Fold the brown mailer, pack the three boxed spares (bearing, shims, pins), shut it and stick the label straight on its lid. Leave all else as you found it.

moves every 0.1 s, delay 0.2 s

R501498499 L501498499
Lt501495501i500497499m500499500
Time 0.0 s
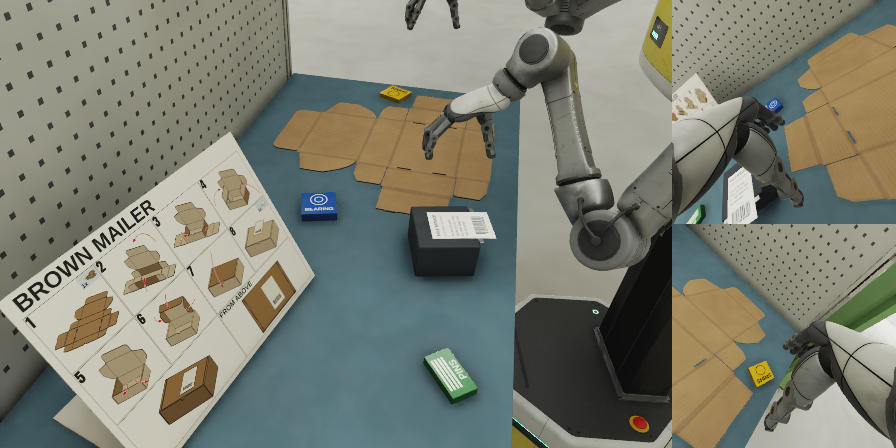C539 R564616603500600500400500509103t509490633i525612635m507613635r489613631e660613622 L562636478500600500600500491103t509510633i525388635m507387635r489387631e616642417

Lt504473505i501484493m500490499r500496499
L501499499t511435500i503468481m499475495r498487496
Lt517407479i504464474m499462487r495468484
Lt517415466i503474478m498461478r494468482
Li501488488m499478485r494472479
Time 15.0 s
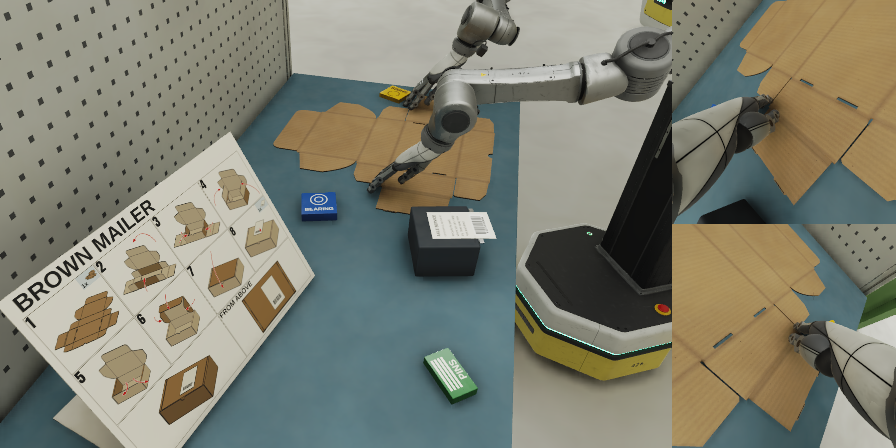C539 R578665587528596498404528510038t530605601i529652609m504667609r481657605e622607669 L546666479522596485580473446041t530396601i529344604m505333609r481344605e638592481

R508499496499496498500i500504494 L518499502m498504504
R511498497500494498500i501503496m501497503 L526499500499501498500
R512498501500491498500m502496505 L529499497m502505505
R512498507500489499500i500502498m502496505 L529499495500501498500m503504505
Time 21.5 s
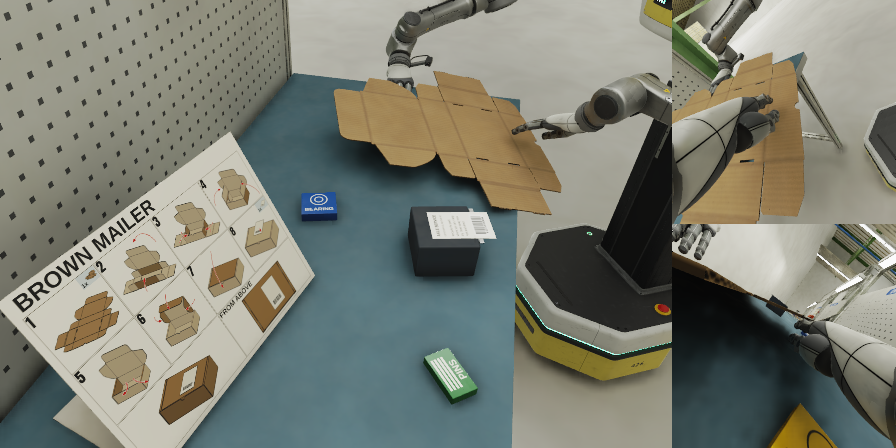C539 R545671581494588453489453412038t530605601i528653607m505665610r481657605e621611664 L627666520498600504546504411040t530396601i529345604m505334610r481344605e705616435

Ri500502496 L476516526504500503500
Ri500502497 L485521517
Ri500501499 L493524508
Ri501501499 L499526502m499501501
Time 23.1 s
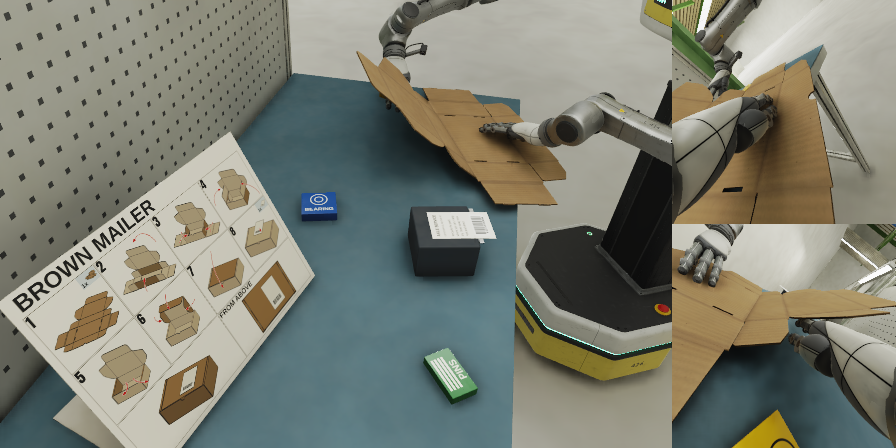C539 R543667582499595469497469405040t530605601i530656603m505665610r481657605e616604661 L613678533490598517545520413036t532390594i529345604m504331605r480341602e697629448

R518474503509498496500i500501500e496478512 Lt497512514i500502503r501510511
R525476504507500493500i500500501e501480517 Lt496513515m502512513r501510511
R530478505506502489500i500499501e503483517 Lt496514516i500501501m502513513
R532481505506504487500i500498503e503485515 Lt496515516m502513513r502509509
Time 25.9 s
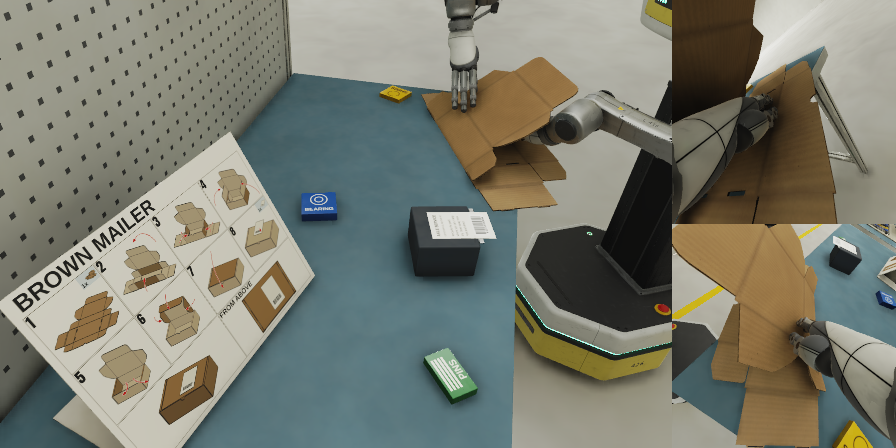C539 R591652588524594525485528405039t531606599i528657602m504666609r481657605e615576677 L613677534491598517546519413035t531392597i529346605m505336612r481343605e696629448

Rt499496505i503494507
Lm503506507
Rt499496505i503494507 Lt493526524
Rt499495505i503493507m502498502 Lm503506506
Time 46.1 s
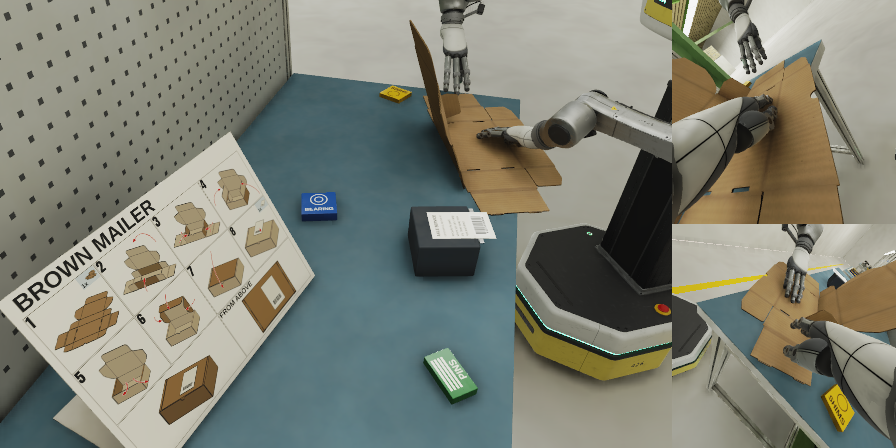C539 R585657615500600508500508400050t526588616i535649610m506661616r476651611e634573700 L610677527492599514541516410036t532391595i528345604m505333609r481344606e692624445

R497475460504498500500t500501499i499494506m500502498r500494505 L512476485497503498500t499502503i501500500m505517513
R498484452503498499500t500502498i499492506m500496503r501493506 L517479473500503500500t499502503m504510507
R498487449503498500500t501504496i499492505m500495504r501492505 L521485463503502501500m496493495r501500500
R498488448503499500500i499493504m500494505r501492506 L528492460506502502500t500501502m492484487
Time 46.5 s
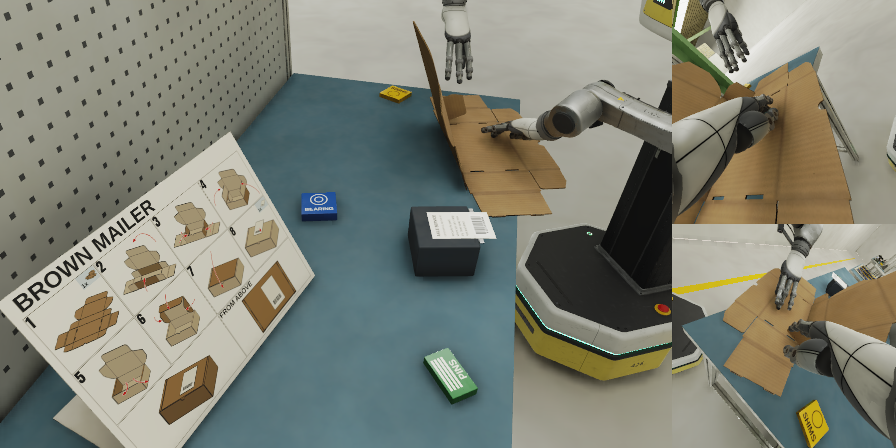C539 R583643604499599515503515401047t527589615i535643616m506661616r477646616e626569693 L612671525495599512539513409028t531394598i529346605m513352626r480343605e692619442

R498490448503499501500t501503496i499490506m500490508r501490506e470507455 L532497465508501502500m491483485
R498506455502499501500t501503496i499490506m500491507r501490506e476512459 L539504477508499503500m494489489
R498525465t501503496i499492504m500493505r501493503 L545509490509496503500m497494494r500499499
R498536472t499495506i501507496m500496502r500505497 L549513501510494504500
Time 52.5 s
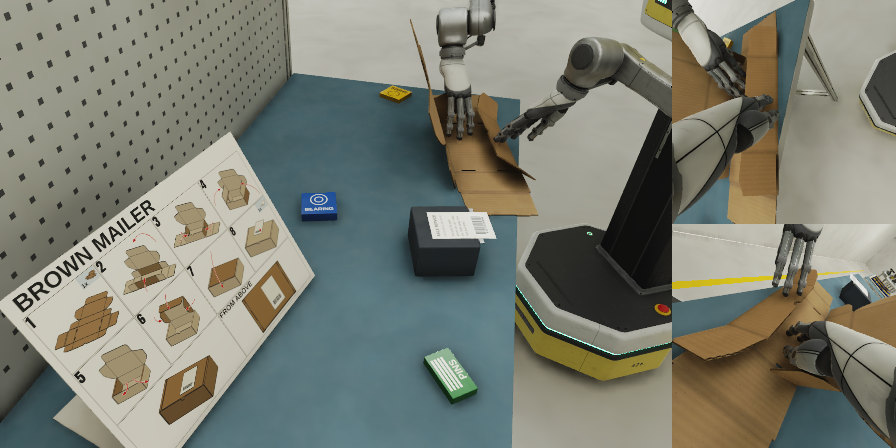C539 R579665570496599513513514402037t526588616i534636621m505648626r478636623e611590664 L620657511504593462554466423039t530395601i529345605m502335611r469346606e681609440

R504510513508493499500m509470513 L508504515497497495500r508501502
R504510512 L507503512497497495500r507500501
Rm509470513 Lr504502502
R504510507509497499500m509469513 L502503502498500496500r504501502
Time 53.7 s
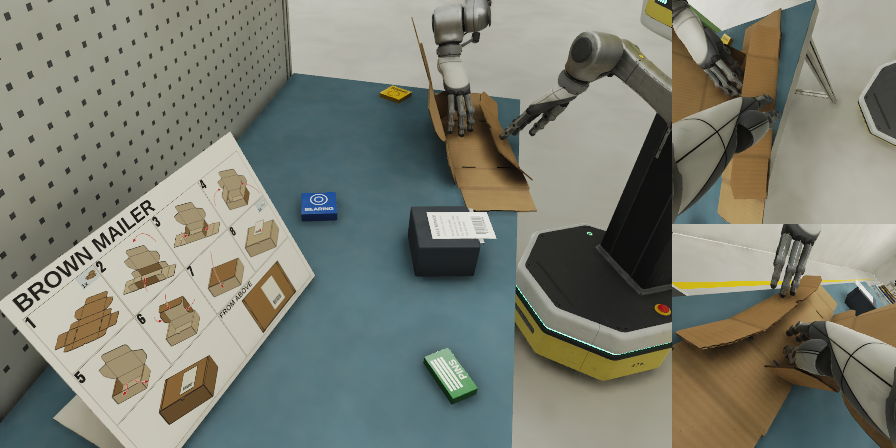C539 R578665574495599513520514403036t526588616i534636621m506646627r478636623e612589666 L624658518509592463559464427040t530395601i529345605m504334609r481347610e678613444

Lm501502502
Rm508467513 Lm501502502
hold
hold
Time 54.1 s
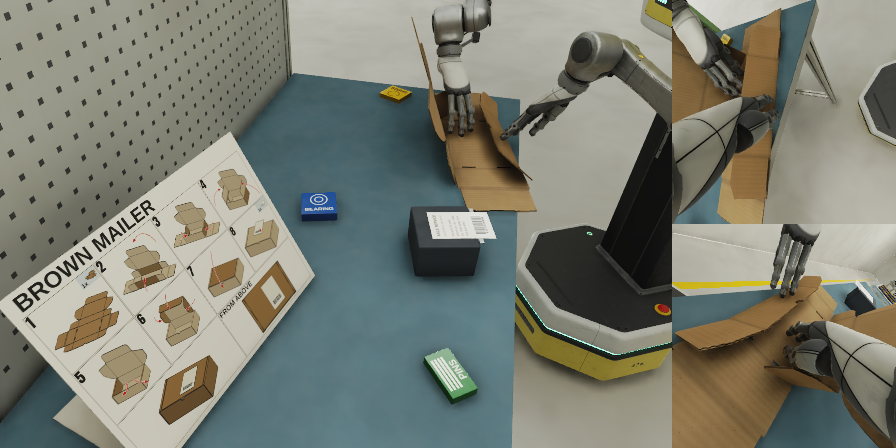C539 R578665573495599513520514403036t526588616i534636621m506646628r478636623e612589666 L624658518509592463559464427040t530395601i529345605m505334609r482347609e678613444

Lr500501500
Lr499497496
Rm507467513
hold
Lr500496495
Lm500502502
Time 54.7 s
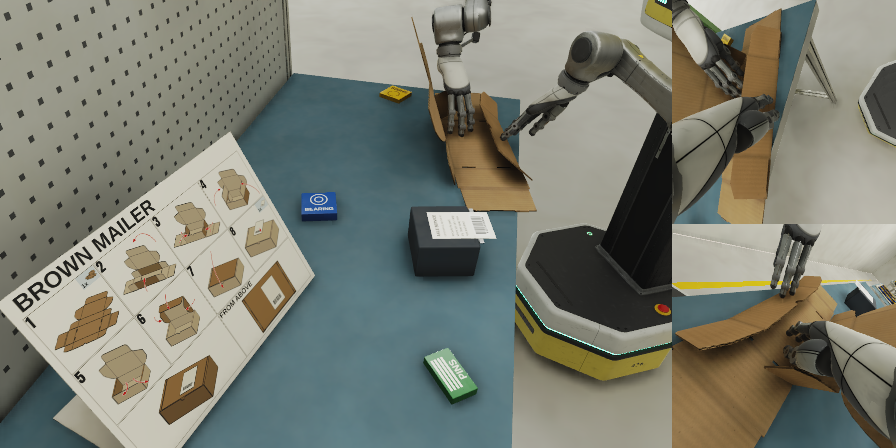C539 R578665573495599513520514403036t526588616i534636621m506645628r478636623e612589666 L624658518509592463559465427039t530395601i529345605m505334610r481347610e678613444

Rm507466513
Lm500503502
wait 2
Lm500501502
Lr499496495
Lr499496494
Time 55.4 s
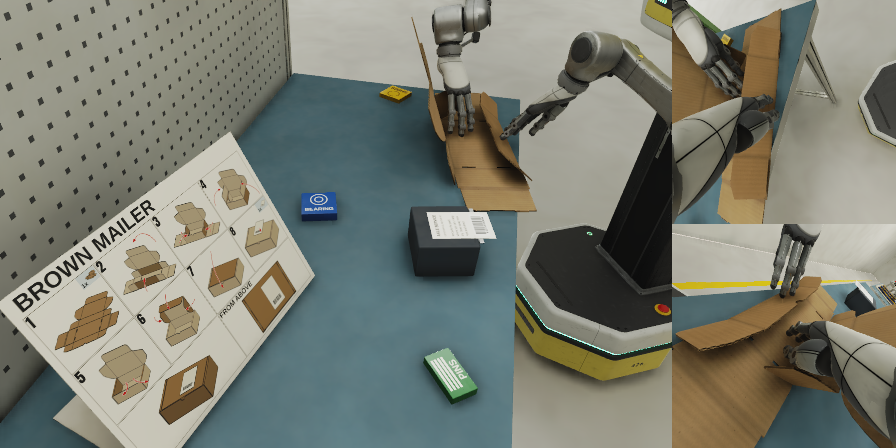C539 R578665573495599513520513403036t526588616i534636621m506645628r478636623e612589666 L624658518509592463559464427039t530395601i529345605m505334609r481347610e678613444

Lm500503503r500501500
Rm507467513 Lm500503504r500501500
Lr500501500
Lr499494493
Lr499493492
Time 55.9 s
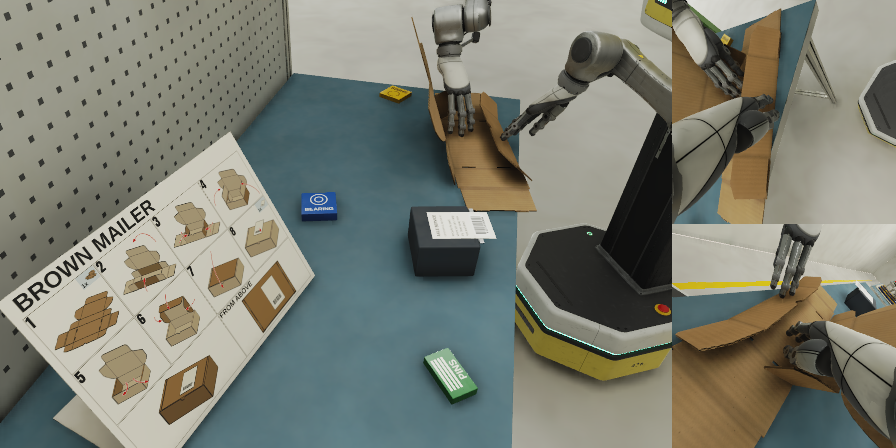C539 R578665573495599513520513403036t526588616i534636621m506645628r478636623e612589666 L624658518509592463559465427039t530395601i529345605m505334610r481349612e678613444

Lm500502502r499493491
Lr499495492
Lr499496493
Lm499502502r499496493
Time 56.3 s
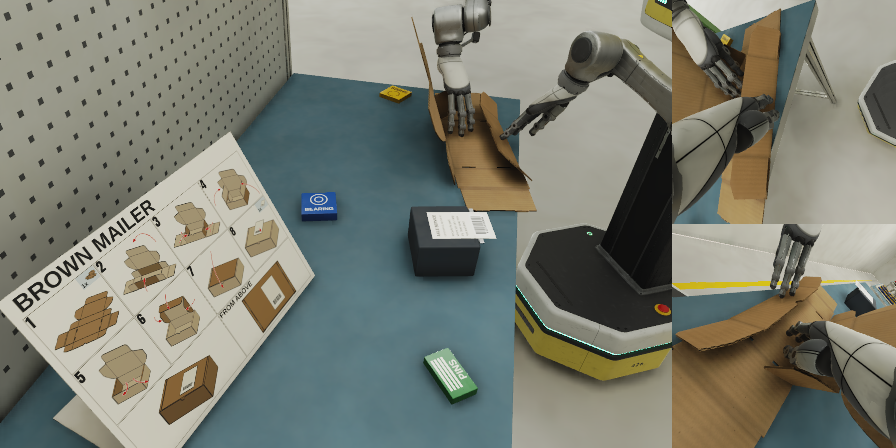C539 R578665573495599513520513403036t526588616i534636621m506645628r478636623e612589666 L624658518509592463558464427039t530395601i529345605m505334610r481346608e678613444

L500502501r500497493
hold
Lr500500497
Lm498502502r499500499
Rm506467513 Lr499499500
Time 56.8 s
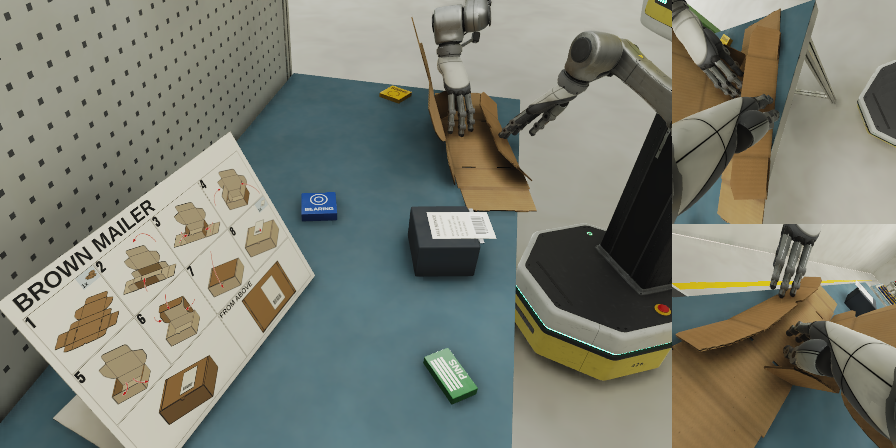C539 R578665573495599513520513403036t526588616i534636621m506645628r478636623e612589666 L624658518510592462558464427039t530395601i529345605m506335611r481343603e678613445

Lr500499501
Lr500500502
Lm498501501r500502504
Lr500502502
Lr500503503
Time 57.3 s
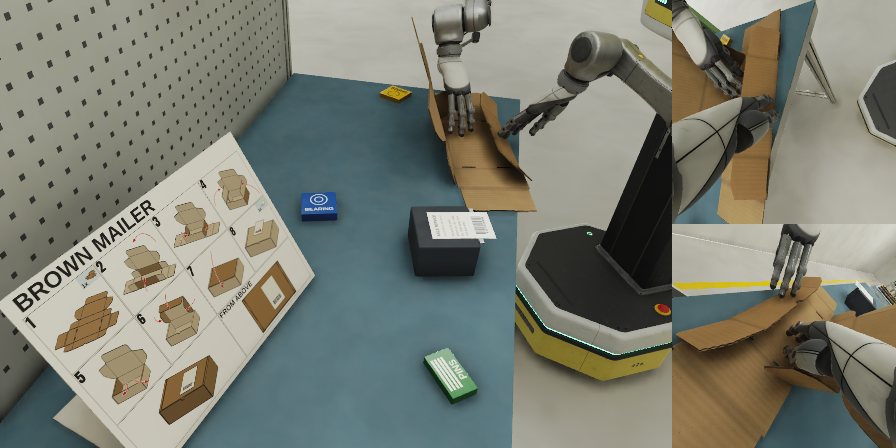C539 R578665573495599513520513403036t526588616i534636621m506645628r478636623e612589666 L624658518510592462558464427039t530395601i529345605m505335611r481341602e678612445

Rm506468513 Lm497501501r500503503
Lr500502503
Lr500502503
Lr500502503
Lm498500501
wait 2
Lm498503502r499501501
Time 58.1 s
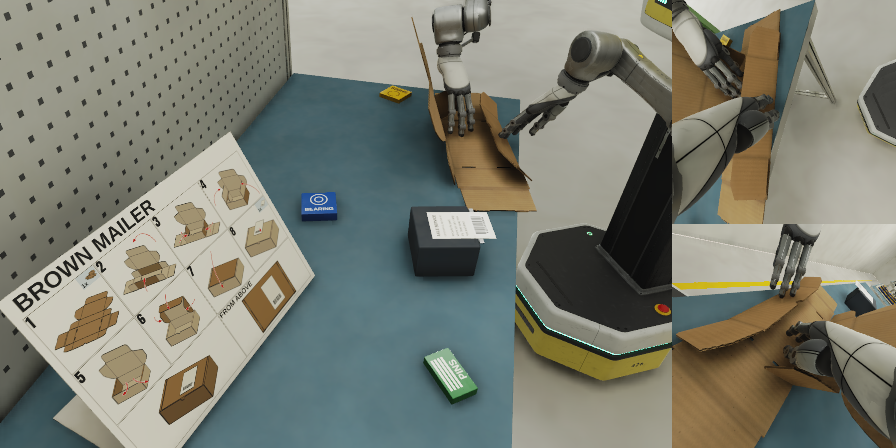C539 R578665573495599513520513403036t526588616i534636621m506645628r478636623e612589666 L624657519509592462558464427039t530395601i529345605m505335611r481343605e678612445

Lm497504503
Lm497502501
Lm498499499
Lm498499499
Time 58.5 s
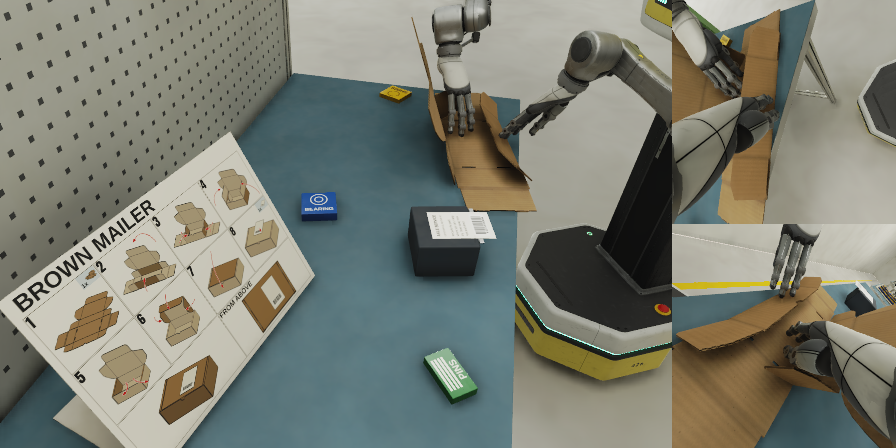C539 R578665573495599513520513403036t526588616i534636621m506645628r478636623e612589666 L624657519509592462558464427039t530395601i529345605m505335611r481344606e678612445

hold
hold
Lm498499499
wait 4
Lr499502501
hold
hold
Lm498499498
hold
hold
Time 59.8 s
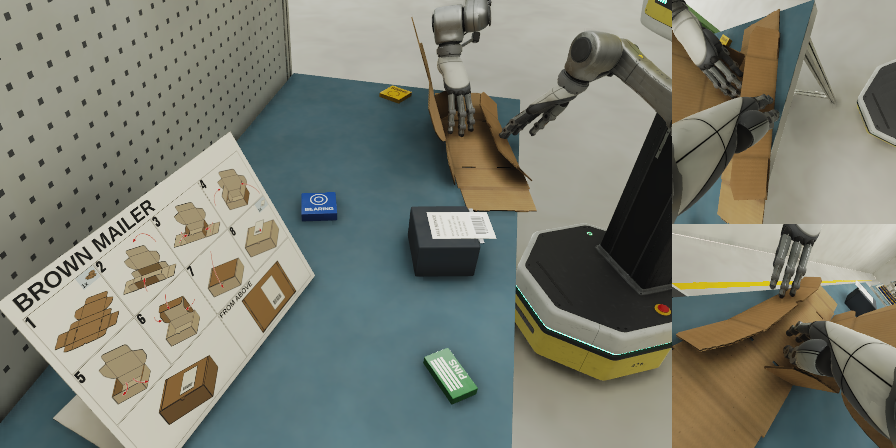C539 R578665573495599513520513403036t526588616i534636621m506645628r478636623e612589666 L625658518510592462558464427039t530395601i529345605m505335610r481344605e678612445

Lm498500500r499500501
hold
Lm498500501r499501502
hold
Lm498500500
Lm498499499r499501501
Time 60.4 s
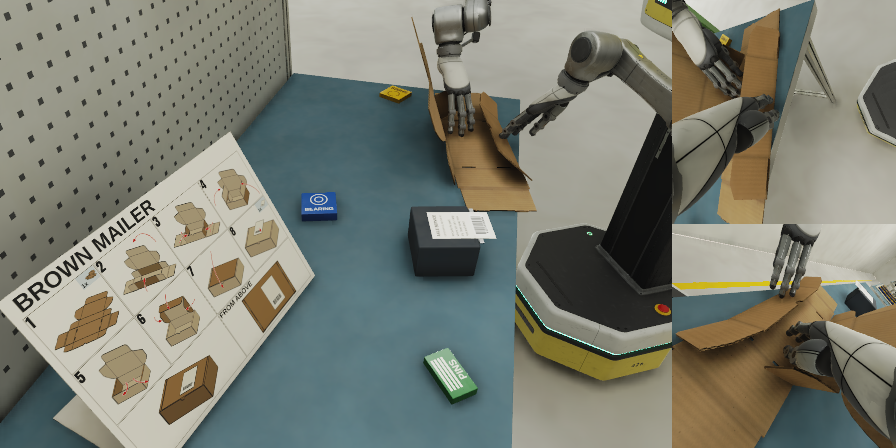C539 R578665573495599513520513403036t526588616i534636621m506645628r478636623e612589666 L625658518510592462558464427039t530395601i529345605m505334610r481344606e678612445

hold
Lr499501500
Lm498498497
hold
Lr499502502
Lm498499499
Lm498499499
Lr500502503
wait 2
Lr499500501
Lm498499498r499500500
hold
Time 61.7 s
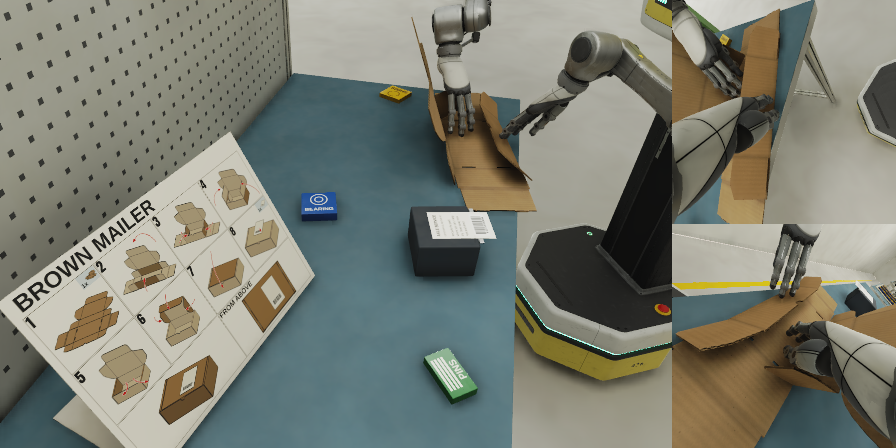C539 R578665573495599513520513403036t526588616i534636621m506645628r478636623e612589666 L625658518510592462558464427039t530395601i529345605m505334610r481344606e678612445

Lr500504504
Lr500498497
Lm498500500r499496495
Lr499494492
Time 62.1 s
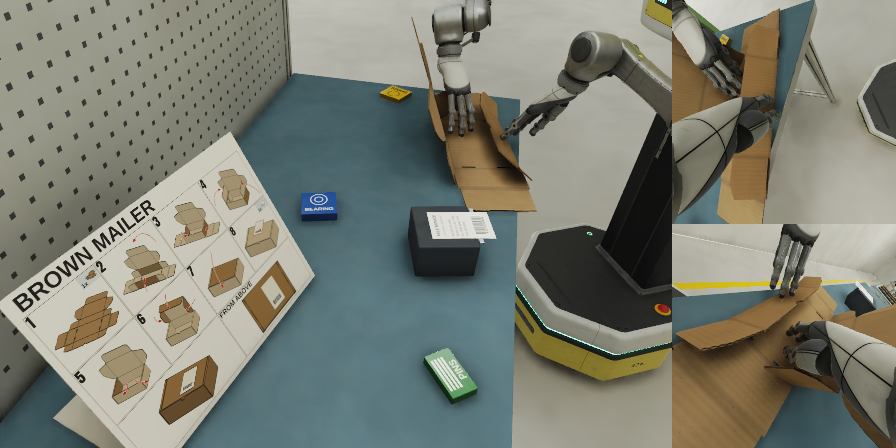C539 R578665573495599513520513403036t526588616i534636621m506645628r478636623e612589666 L625658518510592462558464427039t530395601i529345605m505334609r481347610e678612445

Rm506469513 Lm498501501r499494492
Lr499495493
Lm498501502r499496494
Lm498500501r500500499
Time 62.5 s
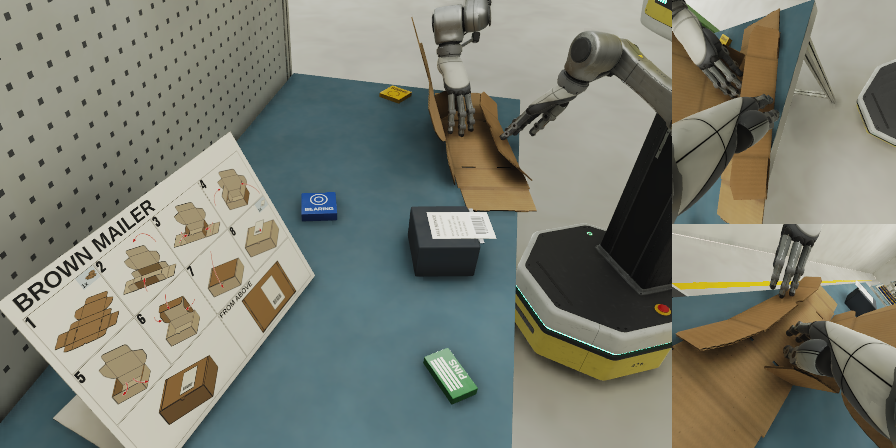C539 R578665573495599513520513403036t526588616i534636621m506645628r478636623e612589666 L625658518510592462558464427039t530395601i529345605m505334609r481346608e678612445

Lm498501501
Lm498500500
Lr500496495
hold
Rm506468513
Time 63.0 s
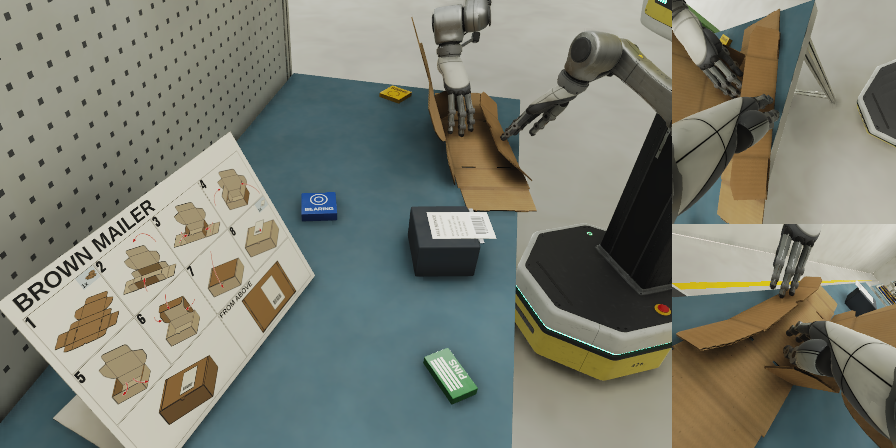C539 R578665573495599513520513403036t526588616i534636621m506645628r478636623e612589666 L625658518510592462558464427039t530395601i529345605m505334610r481348610e678612445

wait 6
Lm497500500
hold
hold
hold
Lm497500499
hold
hold
Lm497501500
Lm497500500
hold
Lm497499499r499496495
Rm506467513 Lm497500500
Lm497500501r500497496
hold
Lm497501502r500500499
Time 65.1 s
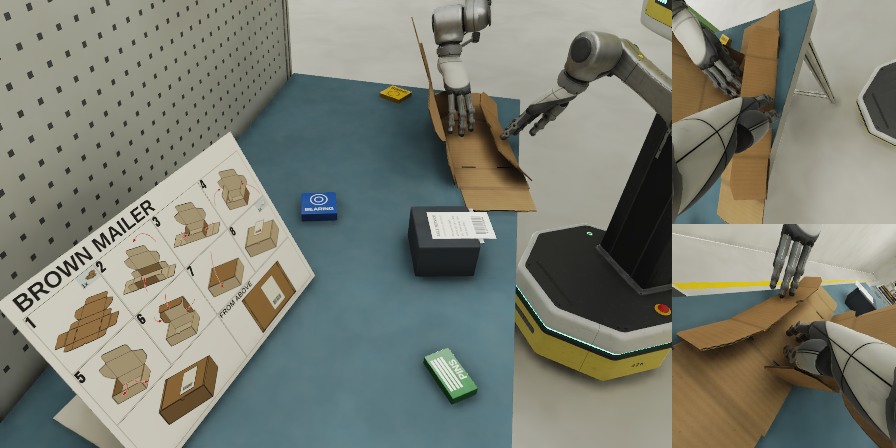C539 R578665573495599513520513403036t526588616i534636621m506645628r478636623e612589666 L625658518510592462558464427039t530395601i529345605m505334609r481346609e678612445

L499502500m497501501r500500499
L492502496500505499500r500500499
L484501490503511501500r499495494
L480500486505515502500m497499499
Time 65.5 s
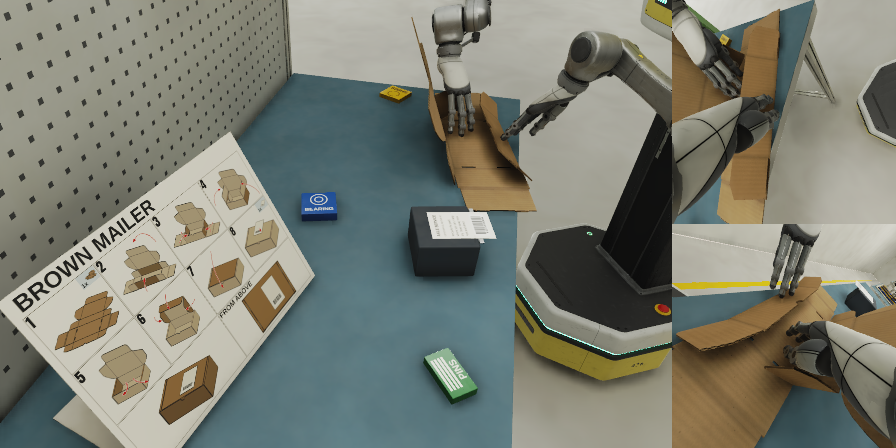C539 R578665573495599513520513403036t526588616i534636621m506645628r478636623e612589666 L625658518510592462558464427039t530395601i529345605m505334611r482348611e678612445

L481499485506514502500m497499498r496493491
L491500486510510502500r495494492
L503502487514505501500m501500499r494495493
L515505489517501501500m502500500r494496493
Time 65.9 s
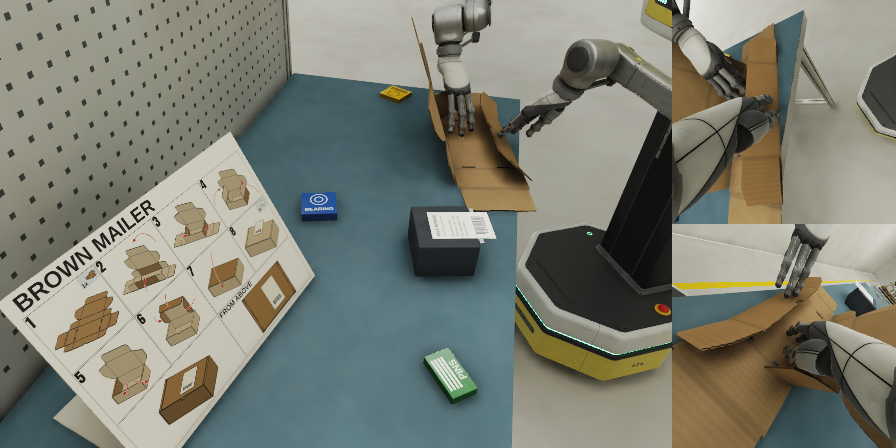C539 R578665573495599513520513403036t526588616i534636621m506645628r478636623e612589666 L618658514499595468544472415039t530395601i529345605m502335611r485347609e681608439

L521508490518500500500m502500500r495497494
L523511492519500500500r497498494
L523514493519500501500m501500500
Rm506468513 L522516493518500502500r499500497
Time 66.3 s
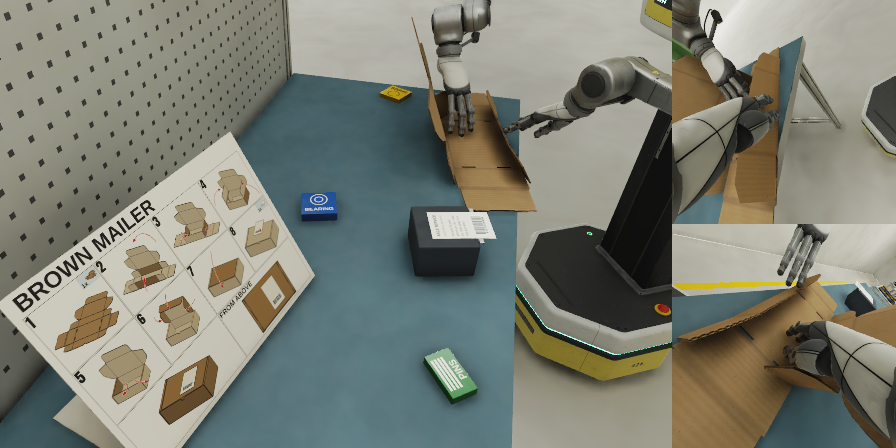C539 R578665573495599513521513403036t526588616i534636621m506645628r478636623e612589666 L622659510496599490539493408039t530395601i529345605m504335610r480344606e695607432

L521516492516500503500r500499496
L517511485511500502500r501501502
L511503476r502502504
L504494464498500499500
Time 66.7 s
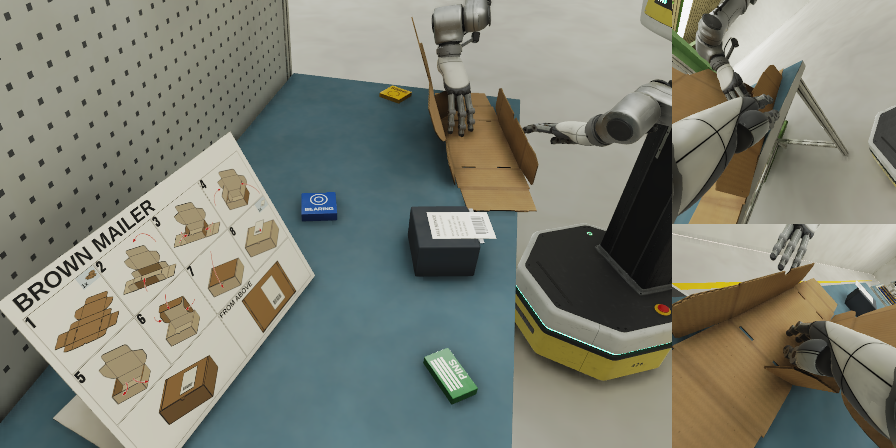C539 R578665573495599513520513403036t526588616i534636621m506645628r478636623e612589666 L630665508493599516538517409039t530395601i529345605m505335610r478342601e712606427

L500488455494500497500r502502504
L498484451492500496500
L497483451491500496500r501500501
L495485450490497495500
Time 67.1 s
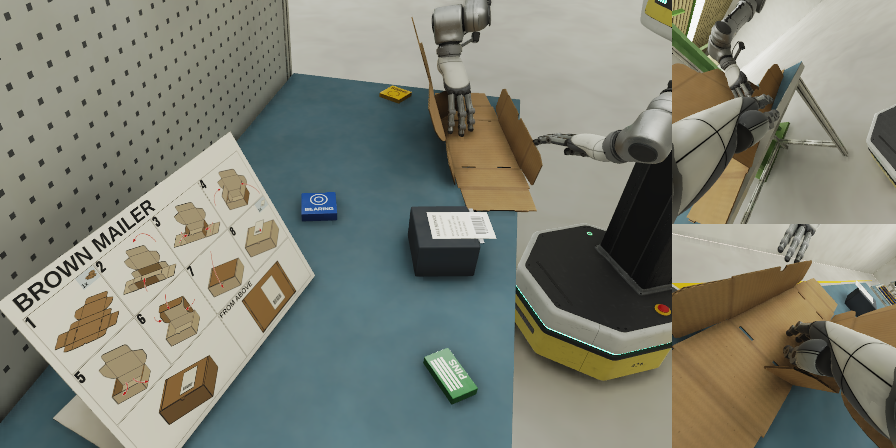C539 R578665573495599513520513403036t526588616i534636621m506645628r478636623e612589666 L633664494493598516539518409039t530395601i529345605m505335610r480344605e719597422

L493487450490493495500r500499499
L490488453490490494500
L487490458489488494500
L477492471489486494500
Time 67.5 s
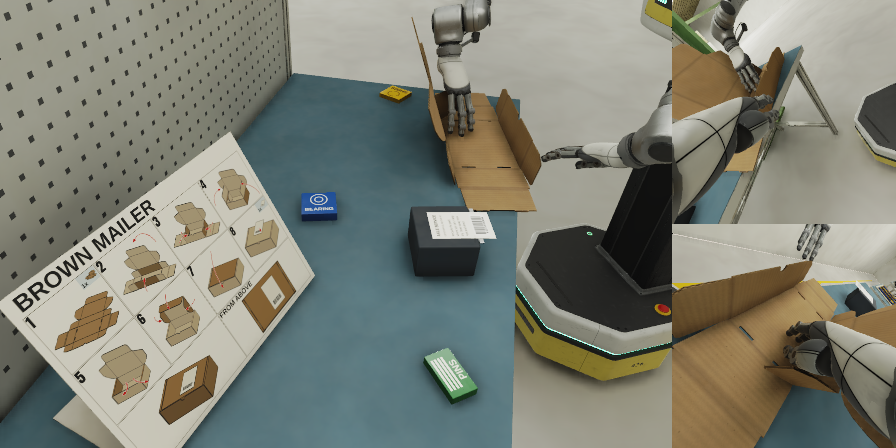C539 R578665573495599513521513403036t526588616i534636621m506645628r478636623e612589666 L632659473498600504543504410039t530395601i529345605m505335610r481344606e720585419

L468495487490485494500
L459497501492484494500
L455498509492484495500
L451499513493486495500
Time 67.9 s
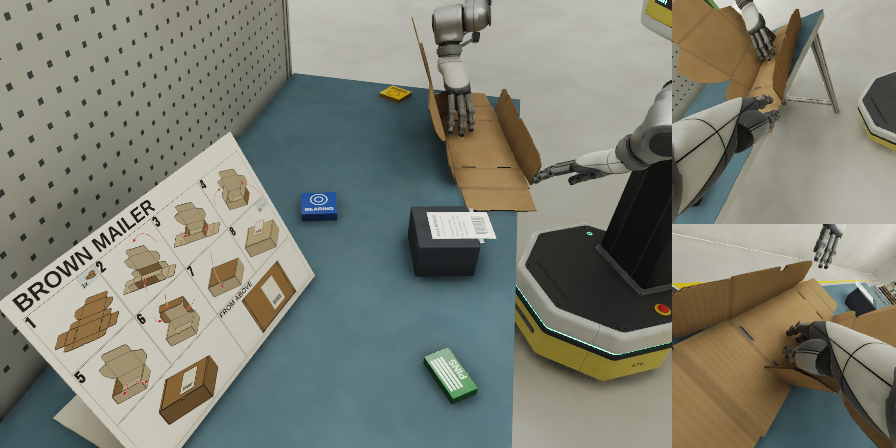C539 R578665573495599513520513403036t526588616i534636621m506645628r478636623e612589666 L624656459508599491559488420039t530395601i529345605m505335610r481344605e714583419

L449501515494488496500
L447502517495490497500
L448503518495491497500
L463507514496494498500
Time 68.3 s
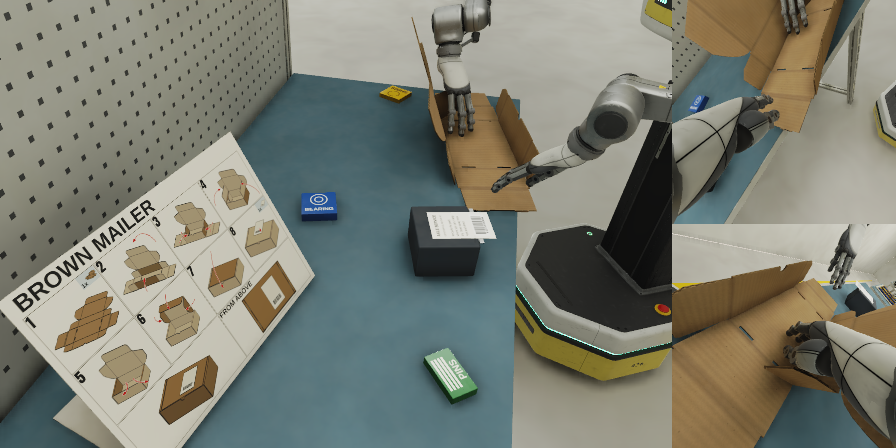C539 R578665573495599513521513403036t526588616i534636621m506645628r478636623e612589666 L605657462519597485572476435039t530395601i529345605m505335610r481344605e695590425

L483514508498498500500
L496518503
Rm505468513 L500518501
L507512502
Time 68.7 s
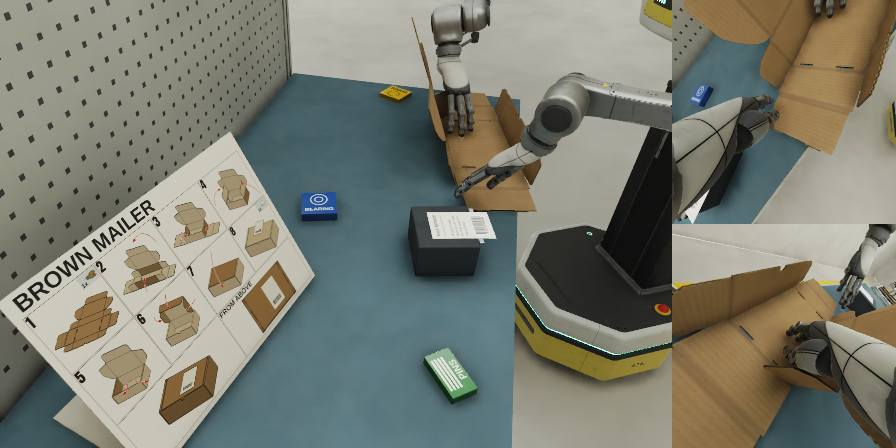C539 R578665573495599512521513403036t526588616i534636621m507645628r478636623e612589666 L590660466525595483577470443039t530395601i529345605m505335610r481343605e680595434

L515505502500499501500m500500501
L522501501m501501502
L523500501499498499500
L523500501499498499500m502503503e514498492
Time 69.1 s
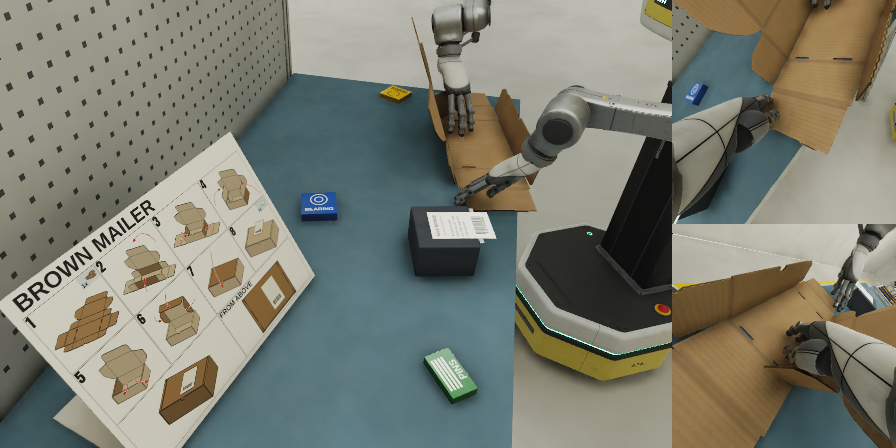C539 R578665573495599513521513403036t526588616i534636621m506645628r478636623e612589666 L592665466523596483578472443041t530395601i529345605m504332607r481343605e682598433

Rm503469513 L523500501500498499500m502503504
Rm501469513 L523500501500498499500m502505506
Rm500470513 L522499501500498499500m502506507
Rm500470512 L513492499501500500500m503506507
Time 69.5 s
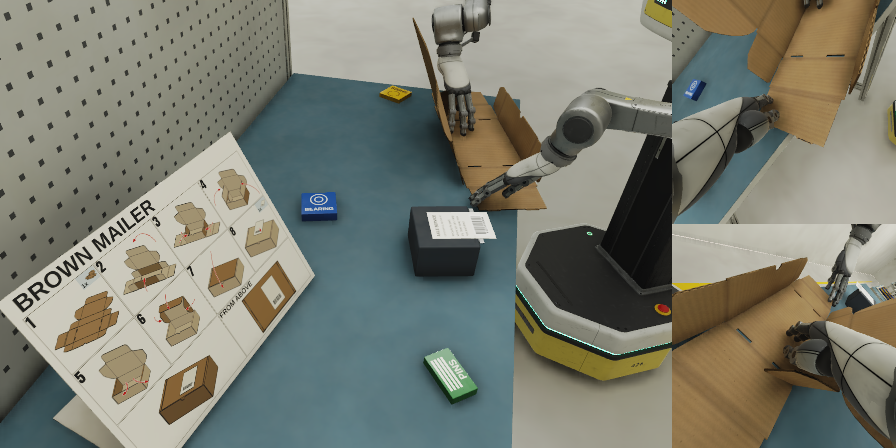C539 R579665574495599512521513403035t526588616i534636621m511644629r478636623e612589666 L601665466523596484579472446041t530395601i529345605m503331606r481343605e690596429

Rm498471512 L503484495502504501500m503507508
Rm498472512 L498482491503509502500m502506507
Rm497472511 L498486489504512503500m499500500
Rm496473511 L501491489504514504500m498497497
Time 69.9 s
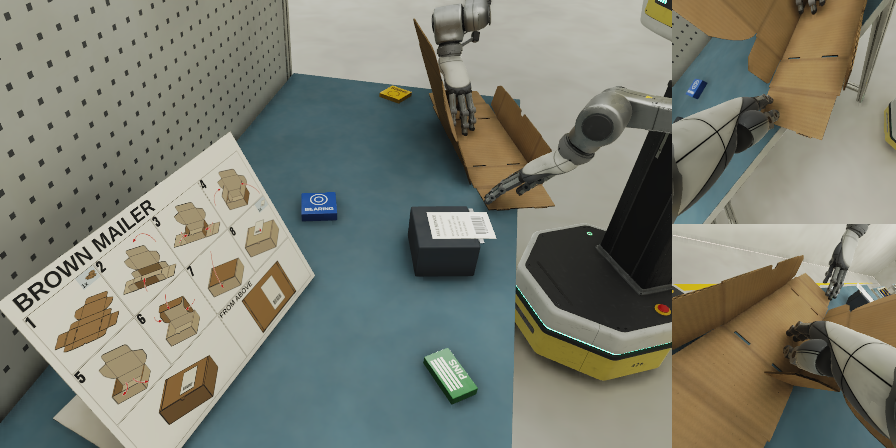C539 R579665574495599512522513403034t526588616i534636621m513643629r478636623e612589666 L607663465521597485579474445039t530395601i529345605m506336612r481343605e696594426

Rm495473511 L502494488505516504500
Rm495474511 L504496487505517503500
Rm494475511 L503496487505516503500
Rm494475511 L503496487504516503500
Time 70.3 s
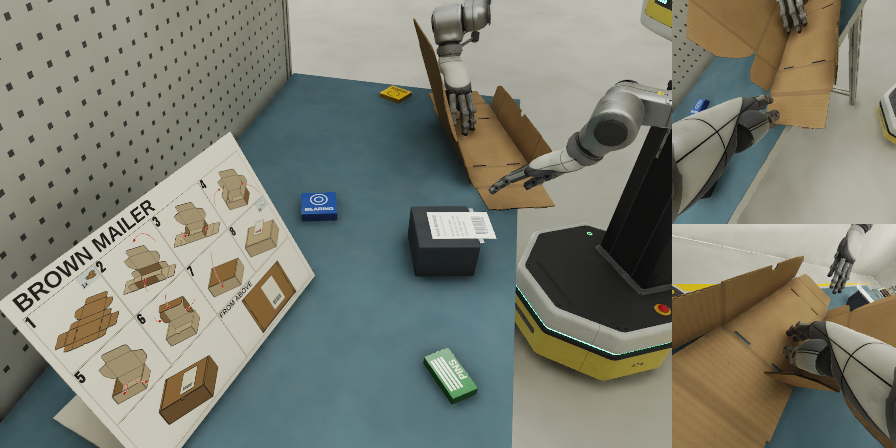C539 R579665574495599512523513403034t526588616i534636621m512642629r478636623e612589666 L607659461513598487568482429039t530395601i529345605m505335611r481343605e699590424

Rm493476511 L503496488504516504500
Rm493476510 L502497492503511503500
Rm492476510 L501498497
Rm492477510
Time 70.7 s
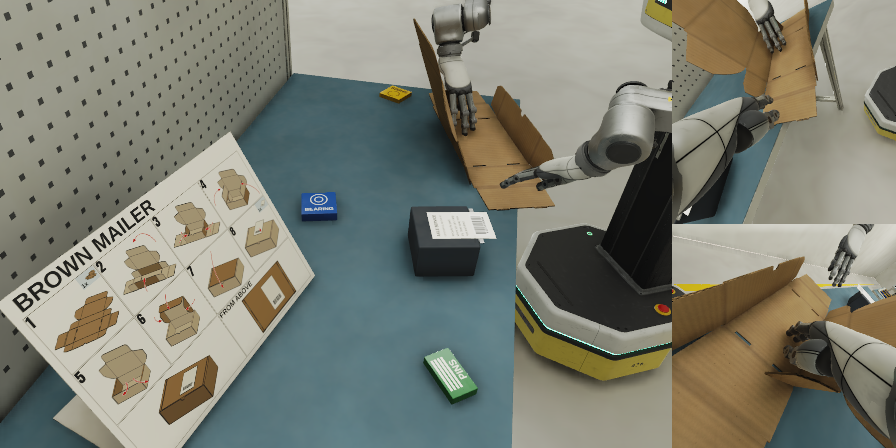C539 R579665574495599512523513404034t526588616i534636621m511643629r478636623e612589666 L608658455505599491550490414039t530395601i529345605m504334610r481343605e700589423

Rm491477510 L499498501500500499500
L499499501
Rm491478510
Rm491478510
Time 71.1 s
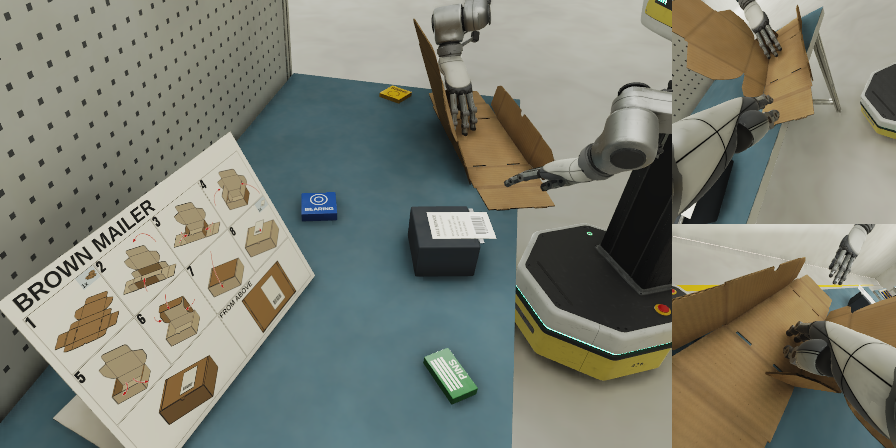C539 R579665574495599512524513404035t526588616i534636621m509643629r478636623e612589666 L608657454504600493547492412039t530395601i529345605m504334610r481343605e700589423

Rm490479510
hold
Rm490479510 L499499502
hold
Rm490479510
hold
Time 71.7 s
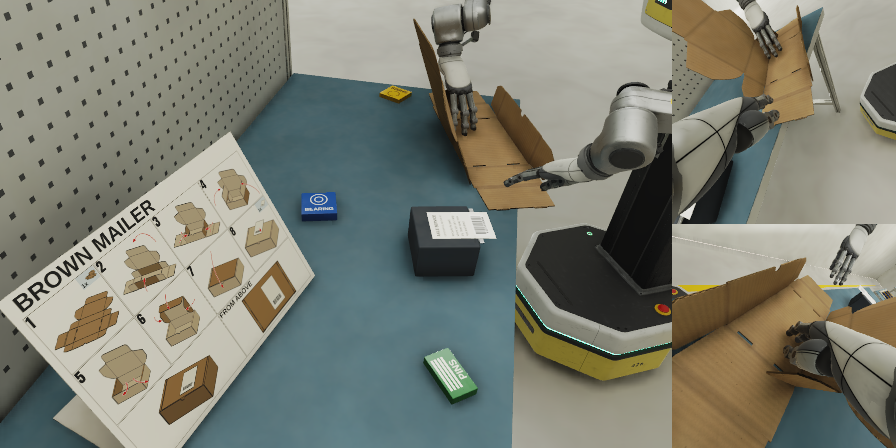C539 R579665574496599512524513404035t526588616i534636621m507644629r478636623e612589666 L608657454504600493547492412039t530395601i529345605m504334610r481343605e700589423

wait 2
Rm490479509 Lt499503503i502499499m500499499r499500500
Lt499505505i504498497m501498498r498499499
Rm490480509 Lt498509509i506498496m501497496r496498498
Lt497512511i506498497m501497496r495497497
Lr496498497
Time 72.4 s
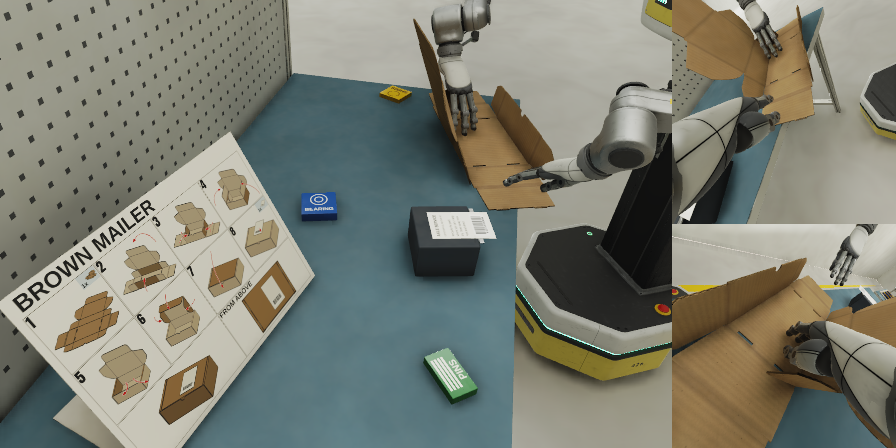C539 R580665574496599512525513404035t526588616i534636621m506644629r478636623e612589666 L608657455504600493547492412044t530399605i532344604m505333609r480343604e700589423

Lt498507506
Rm490481509 Lt499504503
hold
L498498505500503500500i500502503m501501502r500501501
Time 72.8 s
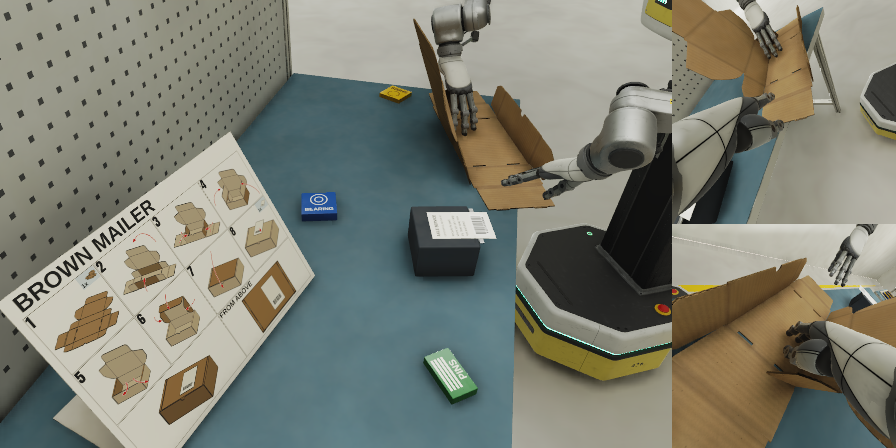C539 R580665574496599512525513404035t526588616i534636621m506644629r478636623e612589666 L608657455504600493547492412056t527410615i537343601m506332607r476342603e700589423

L493494514499509500500i500500499m501499499r500499498
L489491522499514500500t500499499i500501501m500501501r500499499
Rm490482509 L487489525499517500500t501497497i499503503m500503503r500501500
R498506505 L488490527499516499500t501496496i499506507m500504504r500501501
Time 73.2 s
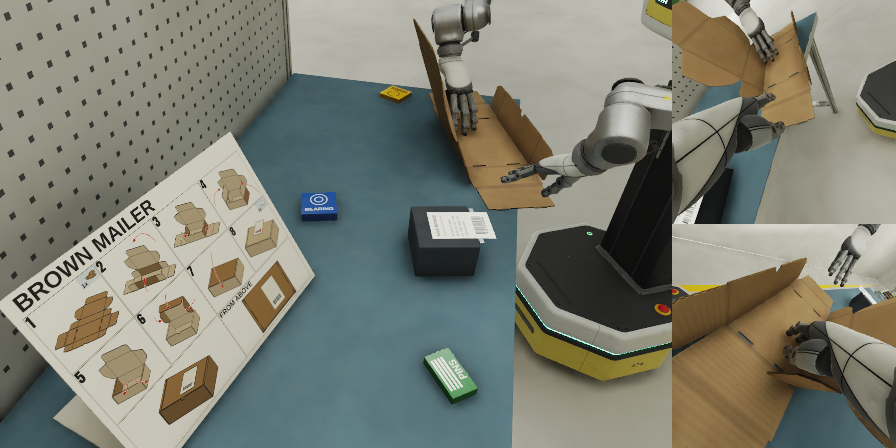C539 R580665574496599512525513404035t526588616i534636621m506644629r478636623e612589666 L607656458503600492539491409057t526412616i537344602m506332608r476344606e698589424

R498495504e493491491 L489491530498514499500t501496496i499508509m500508509r501506506
R498481504i500501499m491482509r500501499 L491494535498511499500t501496496i499508508m500509509r501507508
R500469504m494486507 L493495541497507499500t501497496i499509508m500510510r501508508e475503514
R504459505i500503498m502506497r500504498 L496497547496504500500t501497496i499507506m500508507r501507506e476504515
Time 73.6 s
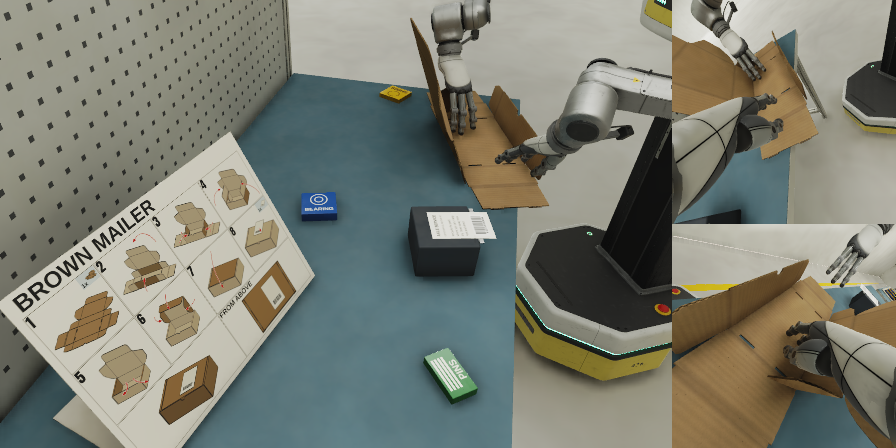C539 R579663575496599515524516404032t526588616i534636621m498637633r478636623e611588666 L601653469502599489519489402046t528407612i536351610m506338615r476347609e687590428

R507455509502503500500m506518491 L497497550496502500500i499510508m500510508r501507506
R512457515501506500500i500501499m508517491r500501499 L497499552496502500500t500498498i499508506m500508506r501507505
R517463523500509500500i500503498m508514491r500503498 L496499551496501500500t500499499i499509506m500510506r501509506
R521470530499511499500 L496499543496501500500i499508504m500509505r501508505
